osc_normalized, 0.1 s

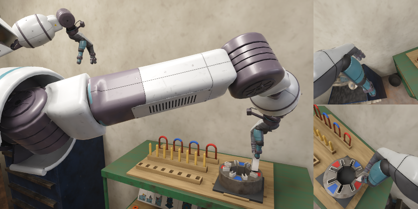R 657 -748 163, -21 7 -98, 97 11 -20, 3, tips 21 40 153, 24 70 155, 9 56 78. L 771 180 592, 0 0 -100, -100 0 0, 119, tips 21 14 152, 30 -130 154, 6 -130 154. Base. Camera -310 -596 582, 93 30 -20, 30 -95 -3

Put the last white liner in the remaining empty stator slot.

[0.011, -0.002, -0.013, 0.000, 0.008, 0.007, 1.00, 0.000, 0.000, 0.000, 0.000, 0.000, 0.000, 0.000, 0.000, 0.000, 0.000, 0.000, 0.000, 0.000, 0.000, 0.000, -1.00, 0.000, 0.000, 0.000, 0.000, 0.000, 0.000, 0.000, 0.000, 0.000, 0.000, 0.000, 0.000]
